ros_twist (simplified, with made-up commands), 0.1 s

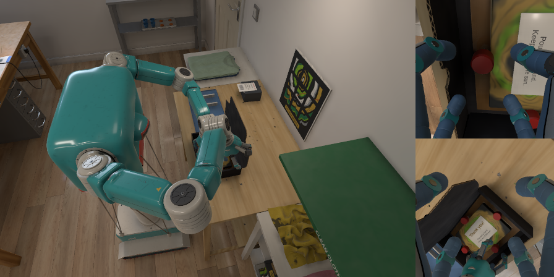R 490 -179 304, 40 4 -92, -91 10 -40, 82, tips 0 -51 123, 45 0 123, 0 45 123, -45 0 123. L 390 25 72, -8 -2 -100, 67 74 -7, 64, tips 0 40 123, 42 0 122, 0 -38 124, -37 0 123. Base. Camera 296 -665 1058, 10 61 -78, 99 -16 0

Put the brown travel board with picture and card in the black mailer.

right_twist: {linear: {x: 0.020, y: 0.055, z: -0.026}, angular: {x: 0.00, y: 0.00, z: 0.00}}
right_gripper: {position: 0.076}
right_thumb: {thumb_x: 0.000, thumb_y: 0.000, thumb_z: 0.000}
right_index: {index_x: 0.014, index_y: 0.000, index_z: 0.001}
right_middle: {middle_x: 0.000, middle_y: 0.014, middle_z: 0.001}
right_ring: {ring_x: -0.014, ring_y: 0.000, ring_z: 0.001}
left_twist: {linear: {x: 0.047, y: 0.049, z: 0.145}, angular: {x: -0.04, y: -0.16, z: -0.17}}
left_gripper: {position: 0.071}
left_thumb: {thumb_x: 0.000, thumb_y: 0.000, thumb_z: 0.000}
left_index: {index_x: -0.066, index_y: 0.000, index_z: 0.012}
left_middle: {middle_x: 0.000, middle_y: 0.000, middle_z: 0.000}
left_ring: {ring_x: 0.000, ring_y: 0.000, ring_z: 0.000}
cmd_vel: {linear: {x: 0.000, y: 0.000}, angular: {z: 0.00}}
